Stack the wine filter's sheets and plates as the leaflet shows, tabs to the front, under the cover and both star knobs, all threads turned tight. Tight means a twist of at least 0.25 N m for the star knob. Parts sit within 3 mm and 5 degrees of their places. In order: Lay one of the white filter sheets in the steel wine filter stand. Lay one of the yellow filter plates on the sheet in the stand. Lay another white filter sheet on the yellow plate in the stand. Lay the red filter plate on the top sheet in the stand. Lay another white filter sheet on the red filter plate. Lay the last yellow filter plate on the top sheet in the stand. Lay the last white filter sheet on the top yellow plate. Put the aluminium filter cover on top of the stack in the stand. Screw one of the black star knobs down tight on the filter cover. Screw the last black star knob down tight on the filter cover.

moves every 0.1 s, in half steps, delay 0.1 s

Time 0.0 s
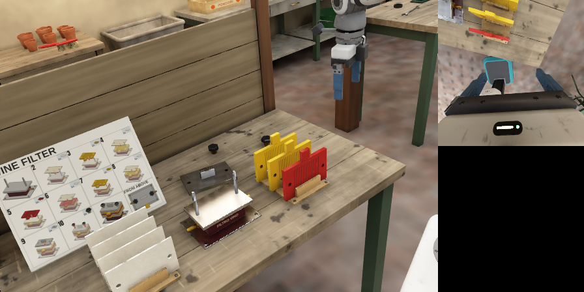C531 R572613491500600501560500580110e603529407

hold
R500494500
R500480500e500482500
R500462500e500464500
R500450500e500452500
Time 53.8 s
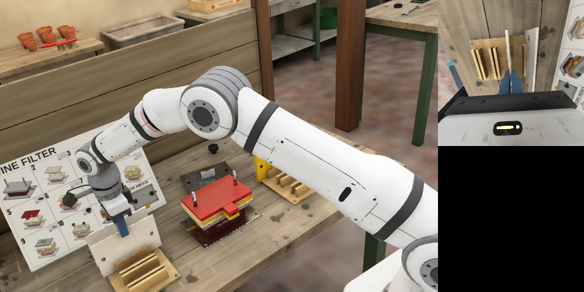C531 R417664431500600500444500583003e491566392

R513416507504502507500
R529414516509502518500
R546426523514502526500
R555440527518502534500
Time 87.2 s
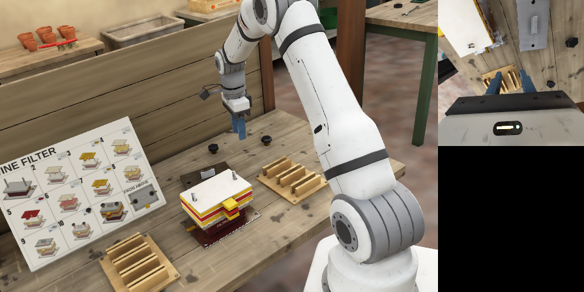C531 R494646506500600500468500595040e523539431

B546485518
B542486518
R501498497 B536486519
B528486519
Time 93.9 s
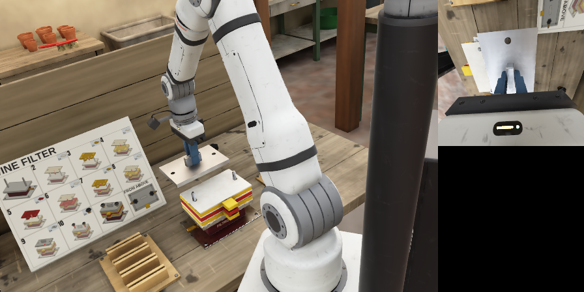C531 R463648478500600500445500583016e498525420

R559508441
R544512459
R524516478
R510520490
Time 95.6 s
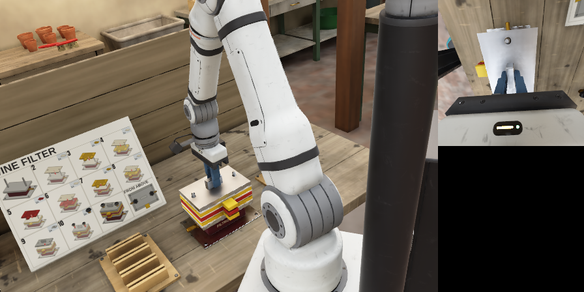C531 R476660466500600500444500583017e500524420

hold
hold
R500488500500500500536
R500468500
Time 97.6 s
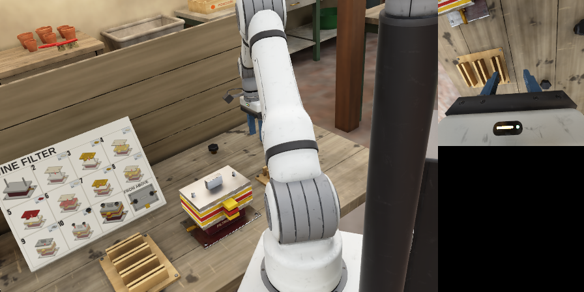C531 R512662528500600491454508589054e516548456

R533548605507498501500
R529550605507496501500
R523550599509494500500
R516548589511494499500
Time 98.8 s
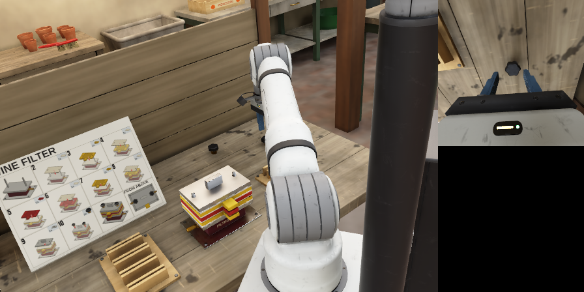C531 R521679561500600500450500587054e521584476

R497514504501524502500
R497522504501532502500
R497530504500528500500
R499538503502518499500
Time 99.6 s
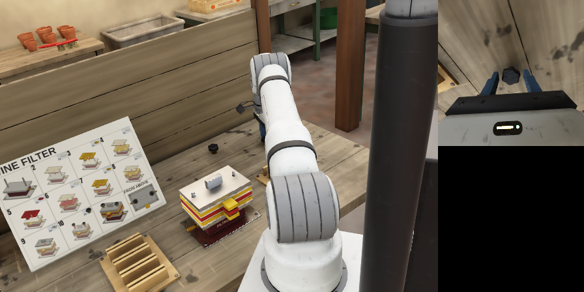C531 R520689563500600501471499596054e521591478

hold
R500498500500500500474
hold
hold
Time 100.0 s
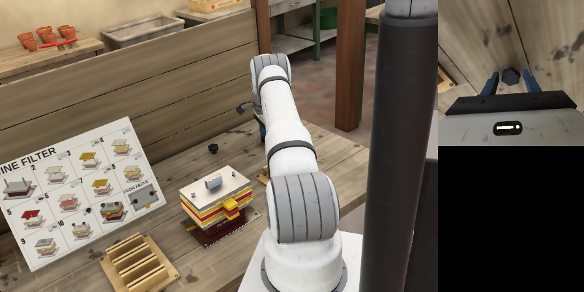C531 R520690563500600501471499596054e521591478

hold
hold
hold
R499498498
R499482498
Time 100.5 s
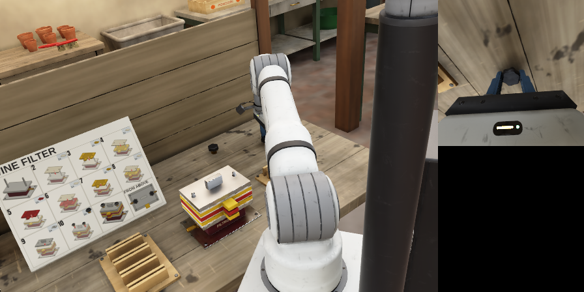C531 R520690563500600501471499596037e521591478

R497464490498496501500
R489452463496486500500
R478450433491476500500
R471448411491470500500
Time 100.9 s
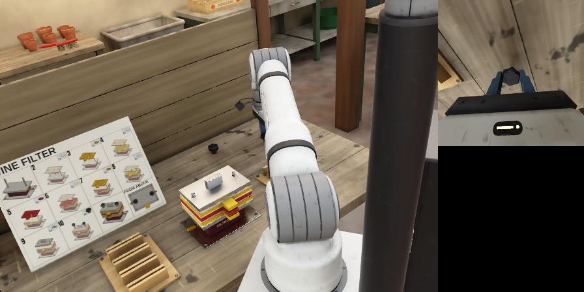C531 R520684560500600500468500595037e520585476

R470448405491468500500
R470448405492466502500
R468448406495464503500
R468446406496464502500
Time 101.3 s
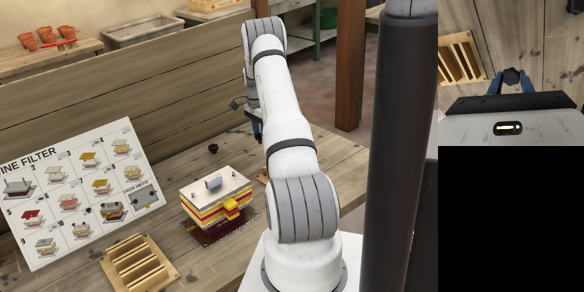C531 R514674542500600495448505585037e517564467

R470444405498466501500
R470446405499464503500
R469448408499464503500
R469450408501462502500
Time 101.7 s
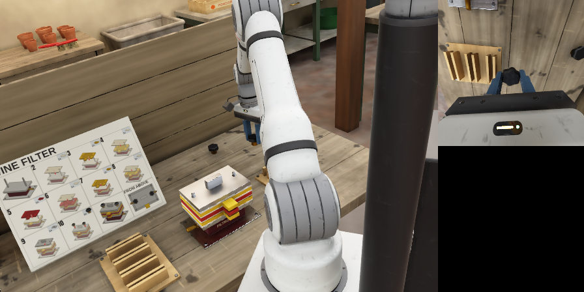C531 R507664523501600494428504570037e514547454

R468452406503462501500
R468456406504462503500
R470462410504462503500
R471468411504460503500
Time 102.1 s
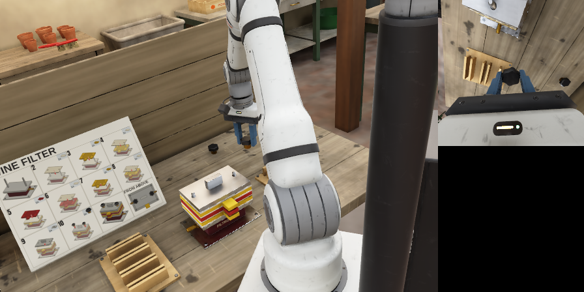C531 R501654504501600497413502548037e511533438

R469474412503460501500
R470482414501462502500
R472490418501462502500
R476496425501464502500
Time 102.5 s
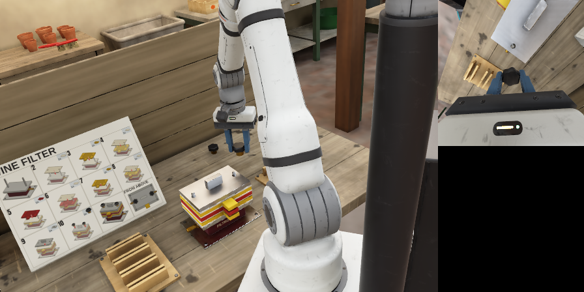C531 R495649486501600500403501523037e510524423

R478500433501468502500
R483502452498478501500
R491504471498486501500
R495502487
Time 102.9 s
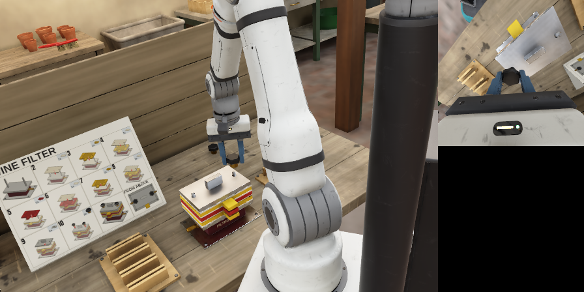C531 R490649472500600500400500501037e510520414

R499500494500498500500
hold
hold
hold
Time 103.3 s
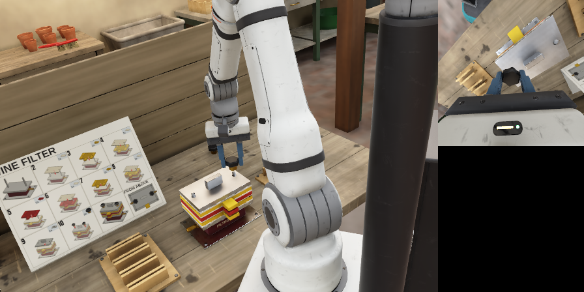C531 R490649471500600500400500498037e510520413

R499506507
R499514514
R499522523
R498528526
R499526519
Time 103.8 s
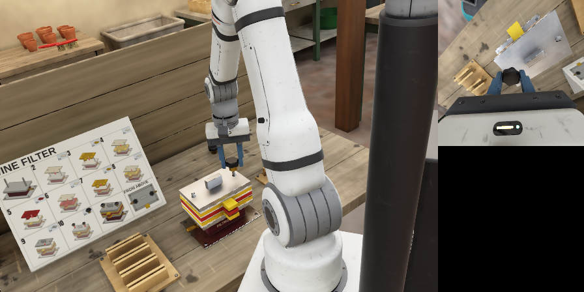C531 R490652473500600500400500498037e509522417

R500522509
R501516502
R500514500
R499512498
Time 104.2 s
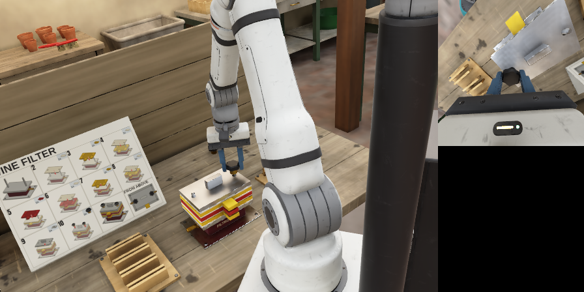C531 R490656476500600500400500498037e507524422

R498508501
R498508501
hold
hold
R498508501500544500500
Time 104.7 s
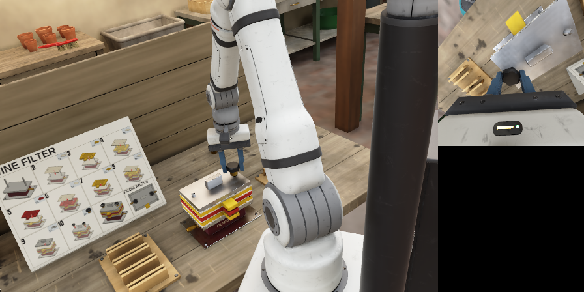C531 R490657476500600500400500498037e507524423

R498508501500590500500
R498508501499616498500
R498508501499618498500
R498508501499618498500
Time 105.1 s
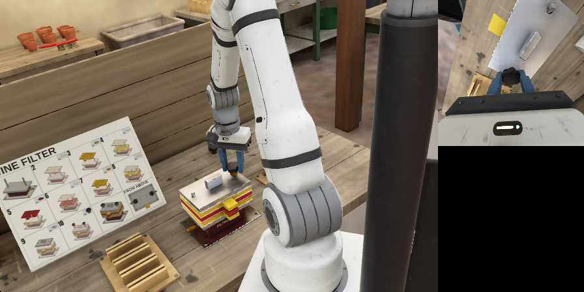C531 R490657476500600500411500545037e507524423

R498508501499618498500
R498506501499618498500
R498506501499618498500
R498506501499618498500
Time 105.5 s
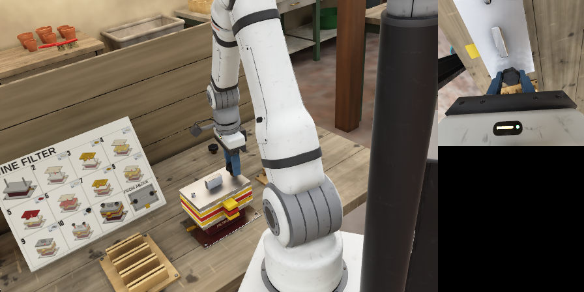C531 R490657475499600500472499596037e507524422

R498506501499618498500
R498506501499620498500
R498506501499620498500
R498506501497618499500
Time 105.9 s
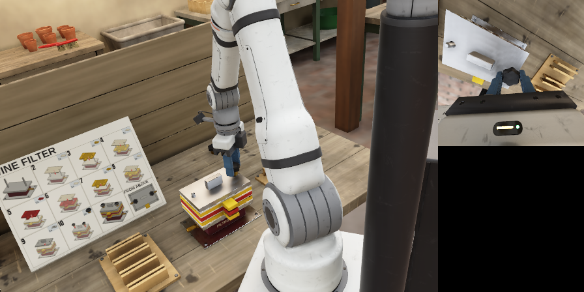C531 R490657475499600501551500586037e507524422

R498506501497618499500
R498504501497618499500
R498504501497618499500
R499504503497618499500
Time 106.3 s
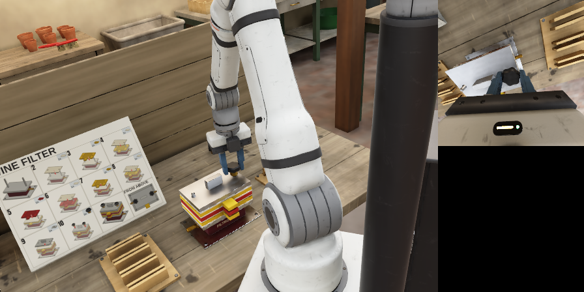C531 R490657475500600501597500522037e507524422

R499504503497618499500
R499504503497620499500
R499504503499620498500
R499504503499618498500
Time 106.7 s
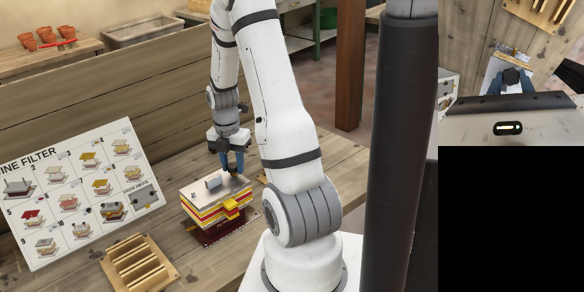C531 R490657475500600501583500444037e507524423

R499504503500618500500
R499504503500618500500
R499502503499618498500
R498502501499618498500
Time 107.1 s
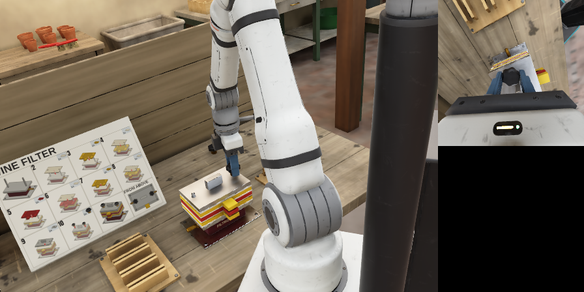C531 R489657475500600500516500401037e507524423

R498502501500620500500
R498502501500620500500
R498502501500610500500
R498502501500572500500
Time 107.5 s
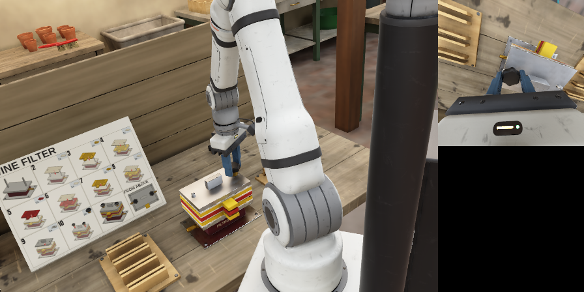C531 R490657476500600500439500421037e507524423

hold
hold
hold
R498502501498500501510
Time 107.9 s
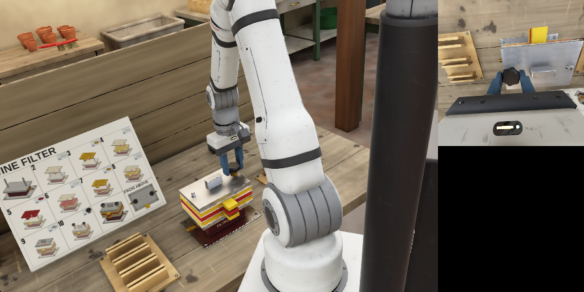C531 R490657476500600500417500444037e507524423

hold
hold
hold
R502498499500476500500
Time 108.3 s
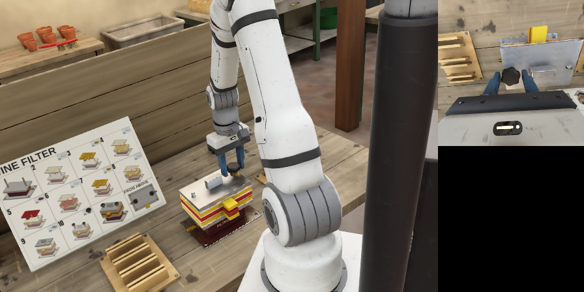C531 R489658476500600500417499444047e507525423

R502500499500432500500
R500500500500398500500
R500500500500384500500
R500500500501382502500
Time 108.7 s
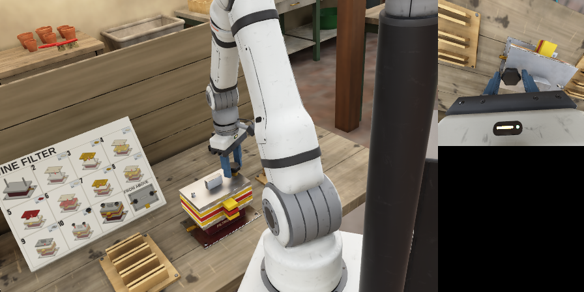C531 R489658476500600500453500412047e507525423

R500500500501382502500
R500500500500382500500
R500500500500382500500
R500500500498382501500
